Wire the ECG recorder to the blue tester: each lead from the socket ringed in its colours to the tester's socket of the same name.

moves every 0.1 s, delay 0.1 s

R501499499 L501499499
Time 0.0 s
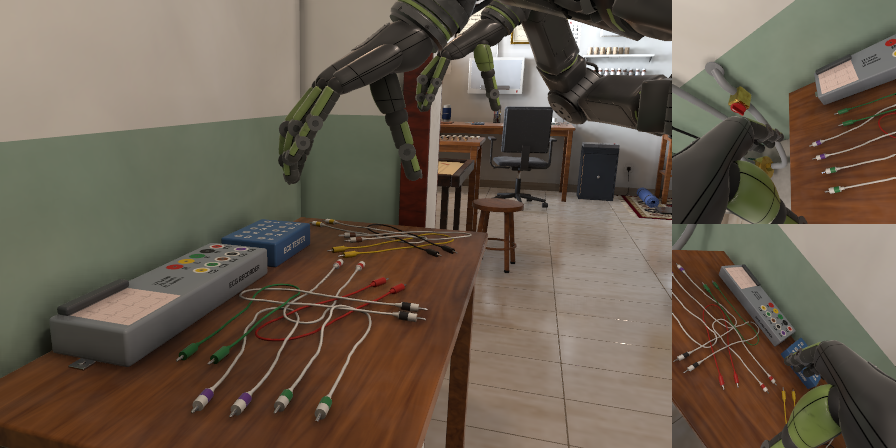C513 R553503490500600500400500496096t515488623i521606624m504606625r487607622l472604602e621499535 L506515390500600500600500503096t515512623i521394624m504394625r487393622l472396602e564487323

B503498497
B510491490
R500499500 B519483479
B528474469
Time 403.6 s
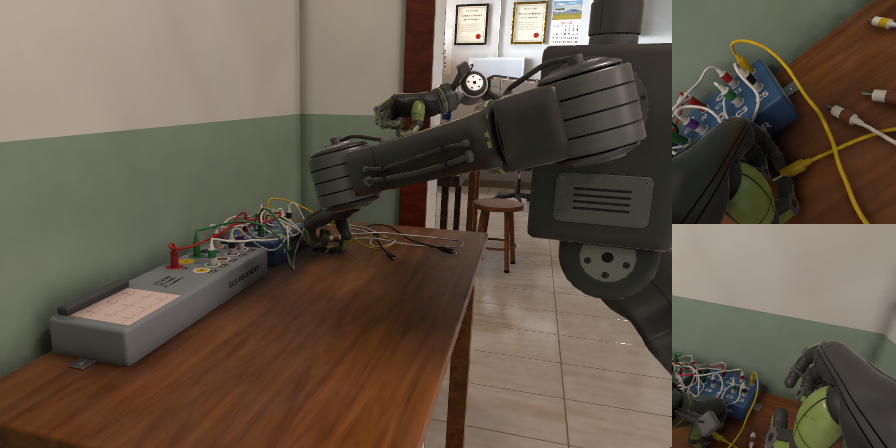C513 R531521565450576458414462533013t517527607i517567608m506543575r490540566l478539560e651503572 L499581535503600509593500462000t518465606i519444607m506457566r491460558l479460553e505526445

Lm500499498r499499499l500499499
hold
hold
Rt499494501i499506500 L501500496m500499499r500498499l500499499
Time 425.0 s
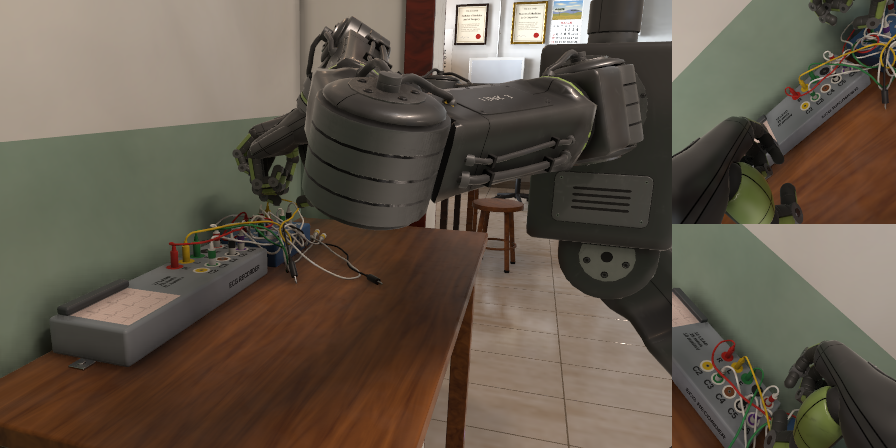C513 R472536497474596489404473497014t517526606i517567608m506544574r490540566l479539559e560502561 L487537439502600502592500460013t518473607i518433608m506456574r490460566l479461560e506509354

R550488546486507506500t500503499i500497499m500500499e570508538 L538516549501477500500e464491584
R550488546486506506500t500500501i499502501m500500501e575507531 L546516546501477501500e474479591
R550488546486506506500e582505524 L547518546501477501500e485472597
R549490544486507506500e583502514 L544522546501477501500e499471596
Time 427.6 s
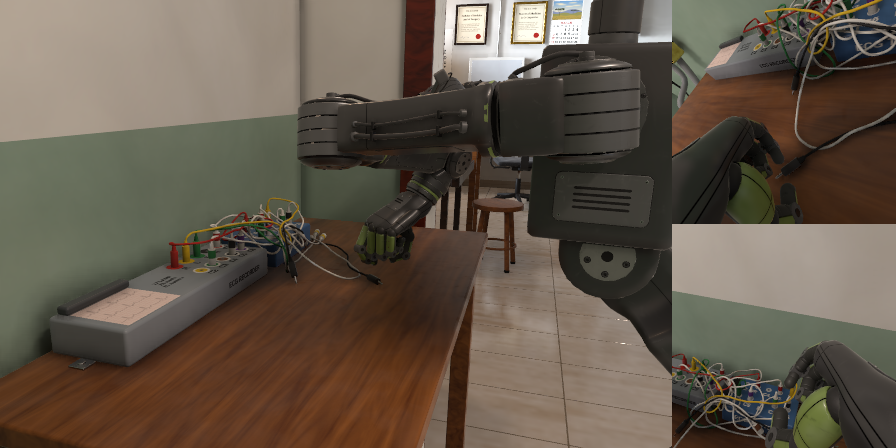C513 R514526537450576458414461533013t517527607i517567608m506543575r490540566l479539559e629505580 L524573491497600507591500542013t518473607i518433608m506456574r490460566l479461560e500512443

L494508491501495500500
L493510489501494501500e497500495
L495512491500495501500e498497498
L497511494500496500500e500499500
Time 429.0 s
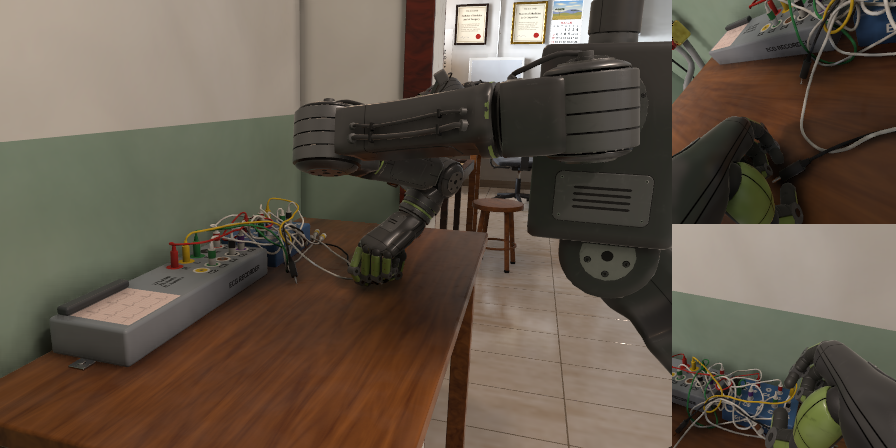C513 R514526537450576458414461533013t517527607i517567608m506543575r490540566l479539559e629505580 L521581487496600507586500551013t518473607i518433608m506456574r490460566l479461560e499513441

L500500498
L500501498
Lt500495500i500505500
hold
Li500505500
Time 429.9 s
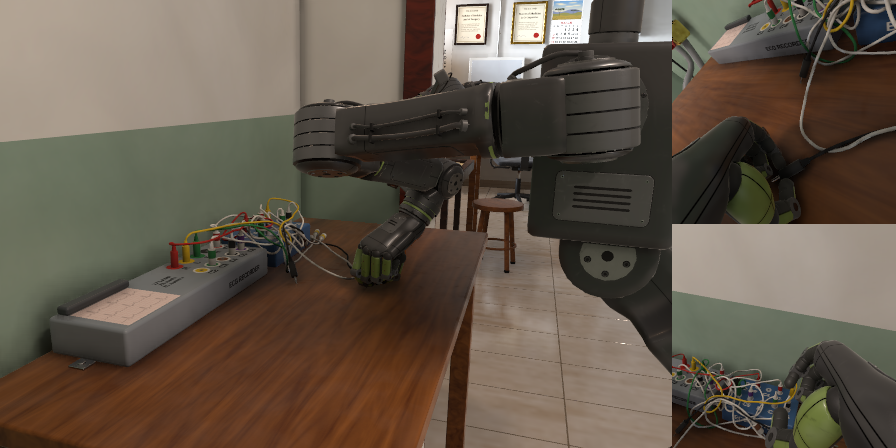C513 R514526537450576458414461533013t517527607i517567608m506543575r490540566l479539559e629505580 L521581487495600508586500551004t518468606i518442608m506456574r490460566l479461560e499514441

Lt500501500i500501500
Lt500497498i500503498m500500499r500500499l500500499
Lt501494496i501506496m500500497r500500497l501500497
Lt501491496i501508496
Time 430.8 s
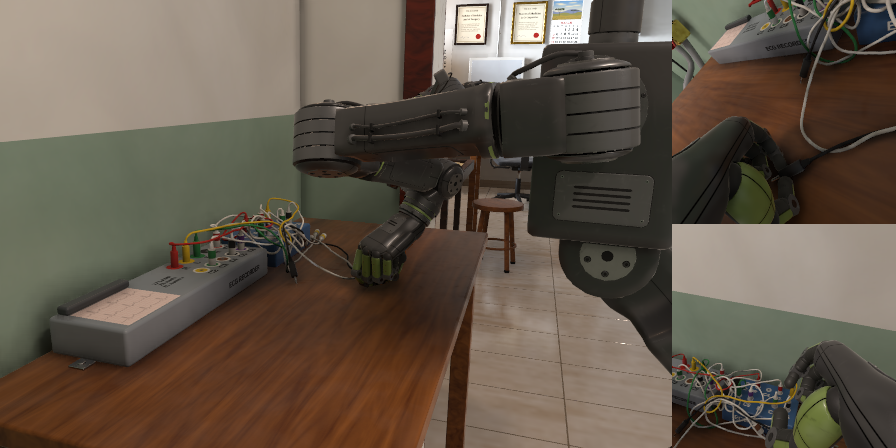C513 R514526537450576458414461533013t517527607i517567608m506543575r490540566l479539559e629505580 L521581487495600507586500551001t518466606i519444607m507456569r490460561l479460555e499514441

Lm500500497r500499497l500500498
hold
Lt501492496m500500497l500499499
Rt499494500i499505500 L500500499m500499498r499499499l500499499
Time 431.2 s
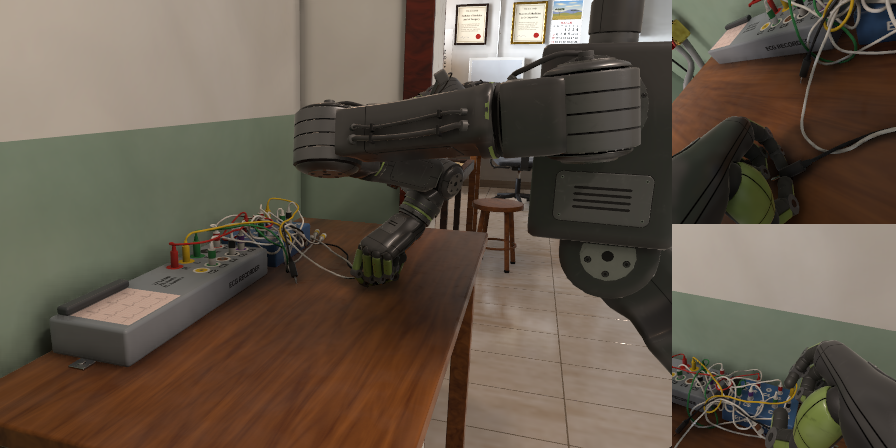C513 R514526537450576458414461533013t517527607i517567608m506543575r490540566l479539559e629505580 L521581487495600507586500551000t518465606i520444607m507456565r491459557l479460552e499514441

Ri499506500 L500498499
L500494499
L500487499r500499499l500499499
L499481499501502500500e497482499
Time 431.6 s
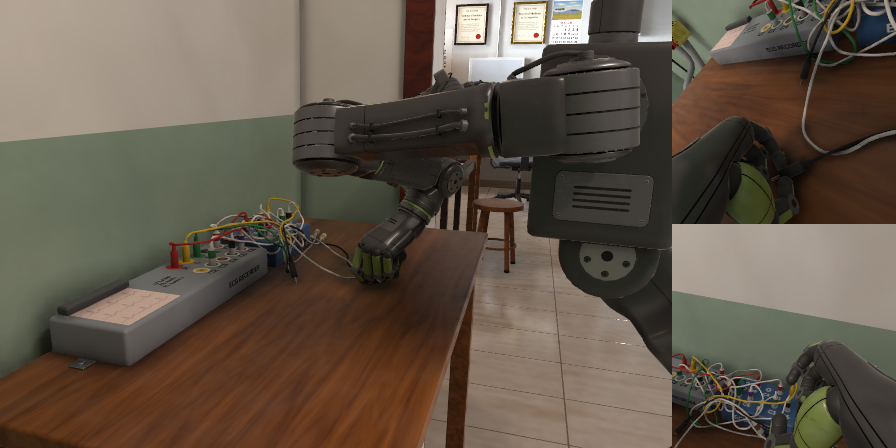C513 R514526537450576458414461533021t516522607i516572608m506543575r490540566l479539559e629505580 L521580487496600507586500551001t518465606i520444608m507455563r490458557l479459552e499513441

L496476501504506499500e493470493
L492474501507511498500e490470485
L487473502510516496500e485474468
L483473502513521495500e483478455
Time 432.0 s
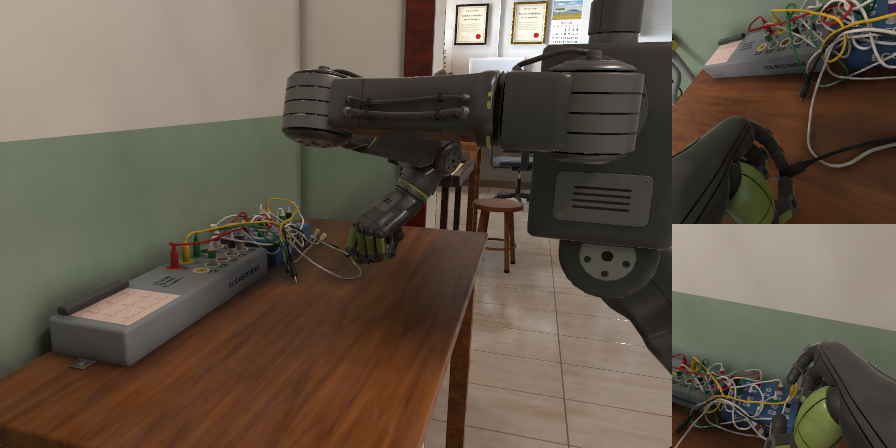C513 R515526537450576458414461533021t516522607i516573608m506543575r490540566l479539559e629505580 L519570488499599515591495540001t518465606i520444607m507455563r490458556l478458551e496503437

L482473503515524494500e483488444
R500499498 L481476504515525494500e486496439
R499501495 L480483504515525492500
R496502491 L479488505514525490500
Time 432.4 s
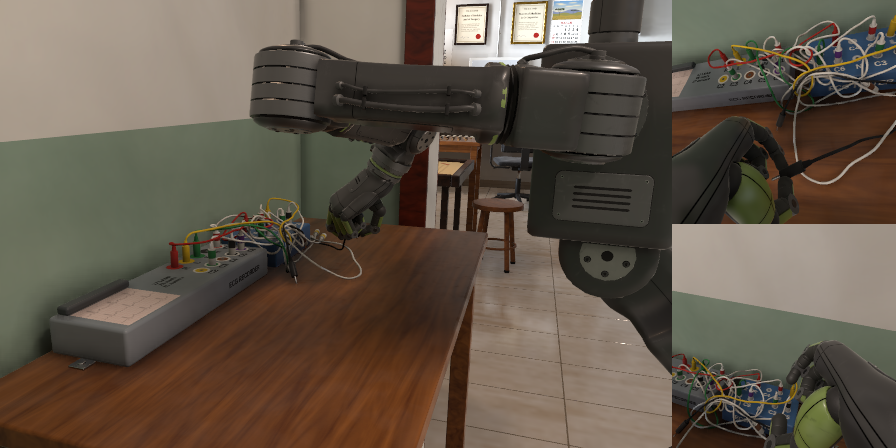C513 R514526536450576458414461533021t516522607i516573608m506543575r490540566l479539559e629505580 L511559490516593532598481504001t518465606i520444607m507455563r490458556l478458551e489497414

R492505484 L479493505513525489500
R487507477 L478496506512526488500
R483509470 L478497506511525487500
R481511465 L479496506510523486500
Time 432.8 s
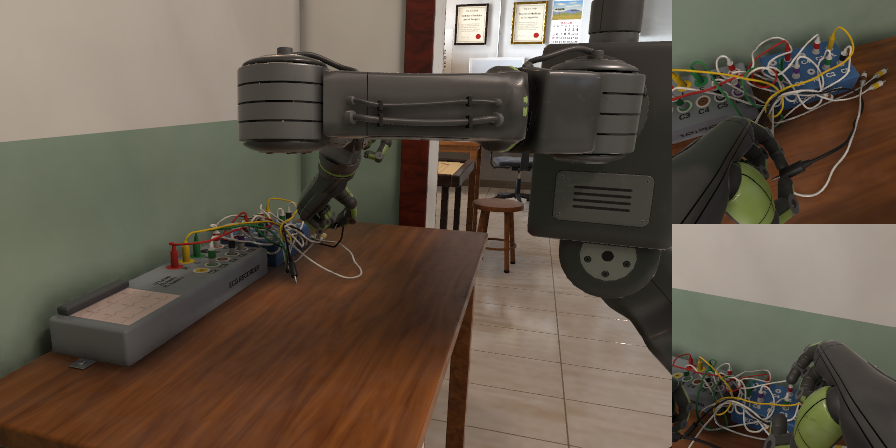C513 R510529529450576458414461533021t516522607i516573608m506543575r490540566l479539559e622507581 L503556493545582536587468463001t518465606i520444607m507455563r490458556l478458551e489501392

R480512463500501500500 L480493506508522487500
R480511462e451516494 L482491507507521487500
R480511463 L484490507505521487500t502492496r500499500
R481511464 L485490507504521487500
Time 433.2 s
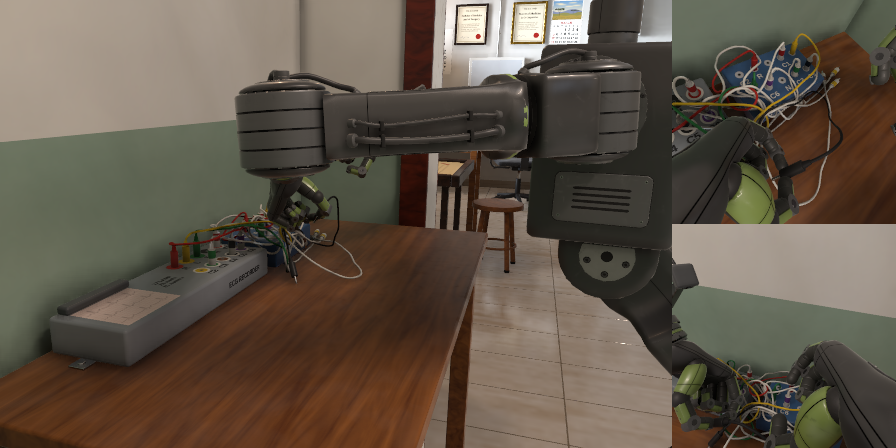C513 R501534513450576458414462533021t516522607i516573608m506543575r490540566l479539559e603514580 L496553496570567526563459435001t518465606i520444607m507455563r490458556l478458551e490507390

R483510468 L487489507504519488500
R486509474 L490491505504516490500
R491506481 L494493503503511493500
R495503488 L497495502502507496500
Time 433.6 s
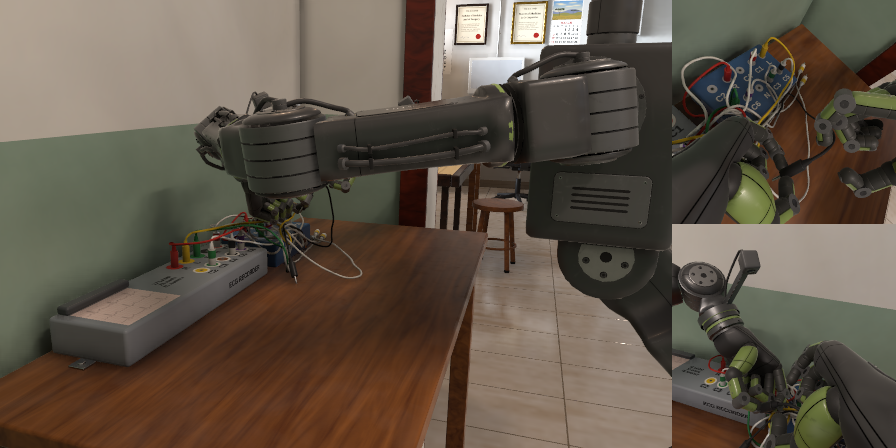C513 R494539501450576458414462533021t516522607i516573608m506543575r490540566l479539559e586521575 L490548498584553509537454419001t518466606i520444607m507455563r490457556l478458551e489513402

R498500494
hold
R501499499
hold
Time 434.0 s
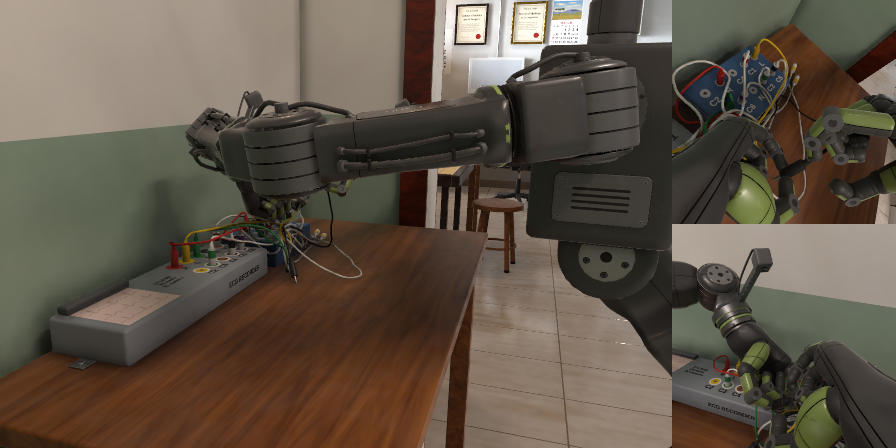C513 R493539499450576458414462533021t516522607i516573608m506543575r490540566l479539559e582523573 L490548498586551506532454417001t518466606i520444607m507455563r490457556l478458551e489514406

hold
hold
R501499500
hold
R501499500
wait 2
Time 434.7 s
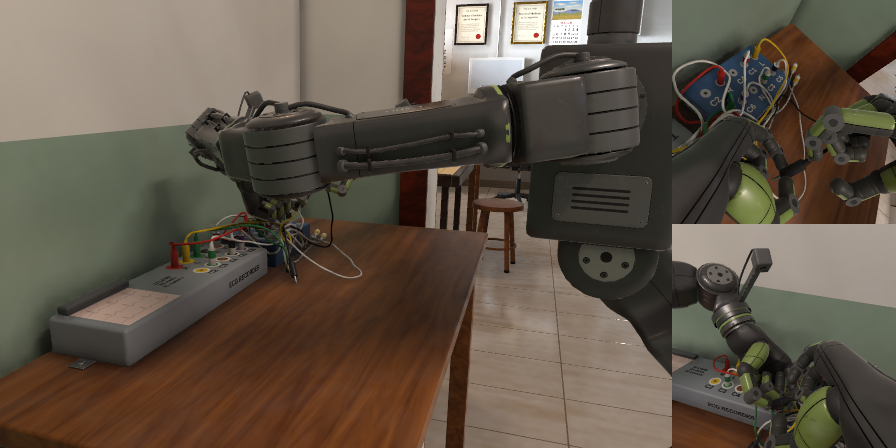C513 R493539499450576458414462533021t516522607i516573608m506543575r490540566l479539559e583523573 L490548498586551506533454417001t518466606i520444607m507455563r490457556l478458551e489514406

hold
R498501501501500499500t501505500i501494500
R495503503503500497500
R492506503504500496500i501494500
R490508503505500496500e490491498
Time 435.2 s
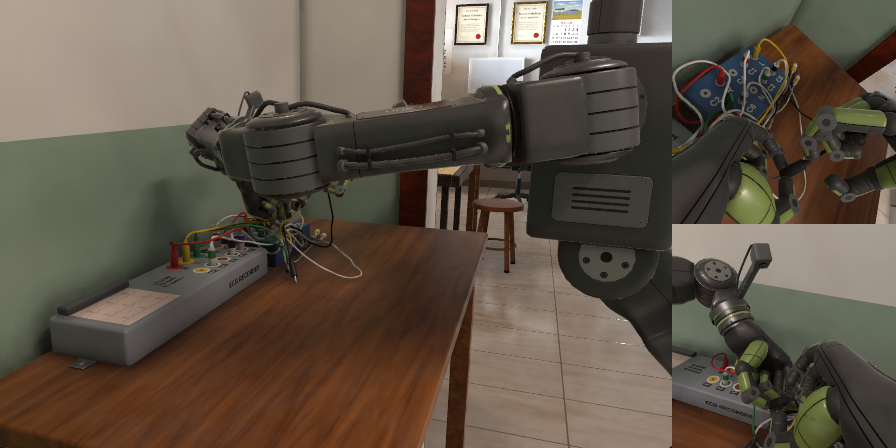C513 R492540500452578460413463533016t517525607i517568608m506543575r490540566l479539559e582522573 L490548498586551506533454417001t518466606i520444607m507455563r490457556l478458551e489514406

R492508500504500497500t500501500e491496497
R494506497t500502500e493502496
R497505496t500501499i501496498m500501500
R498504497t500501500i500500499m500500501
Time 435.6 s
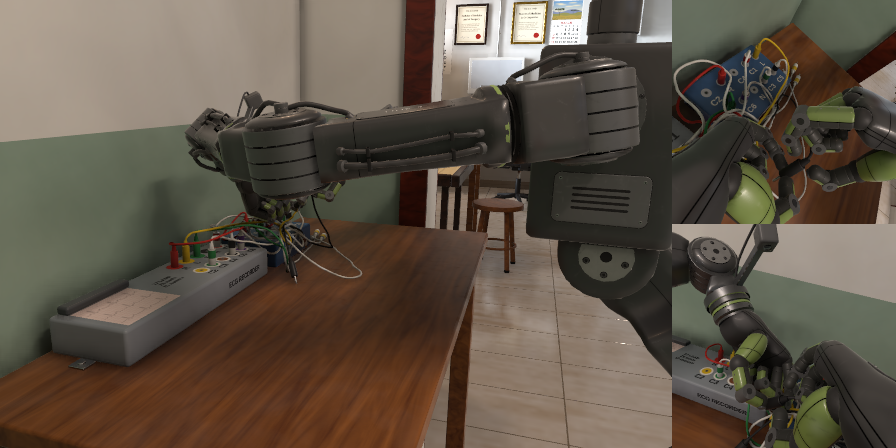C513 R488544500455582464412465531012t517527607i518566608m506543574r490540566l479539559e578521571 L489548498586551506533454417001t518466606i520444607m507455563r490457556l478458551e489514406

hold
R500500498i499502501
hold
Rm500500502
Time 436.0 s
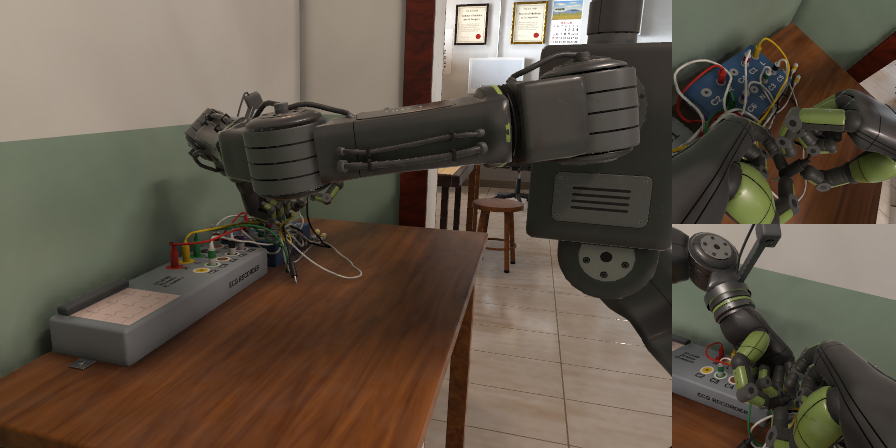C513 R487545500455582464412465531011t517528607i518565607m506543573r490540566l479539559e578522571 L489548498586551506533454417001t518465606i520444607m507455563r490457556l478458551e489514406

hold
Rt501505500i501495500
Lt503492497
Rt500504500i501495500m500501501
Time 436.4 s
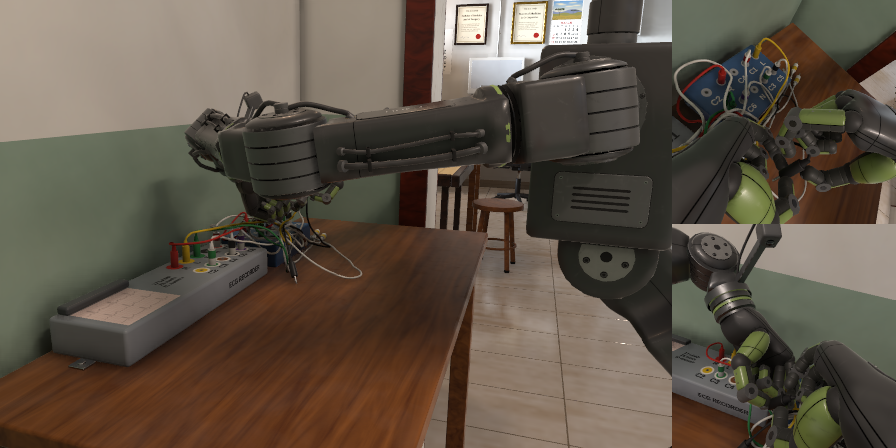C513 R487545500455582464412465531010t517529607i518565608m506543573r490540566l479539559e578522571 L489548498586551506533454417001t518465606i520444607m507455563r490457556l478458551e489514406

Rt500498500i501495500
Ri500495500
Ri500495500
Ri500495500
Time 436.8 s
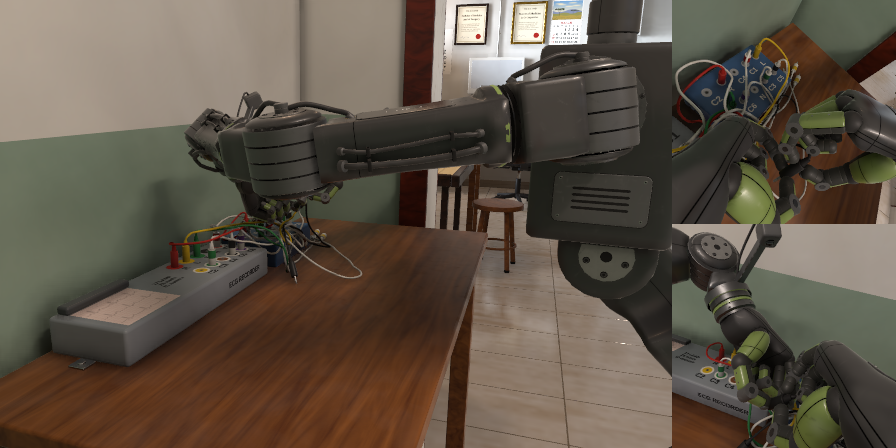C513 R487545500455582464412465531005t518530607i519558608m506544573r490540566l479539559e578522571 L489548498586551506533454417001t519466606i520444607m507455563r490457556l478458551e489514406

Rt500503499i500498499
Rt501510496i502492495m500500499r500501498l500500499
Rt501517492i503486490m500500497r500500497l500500497
Rt502521489i504482487m500500497
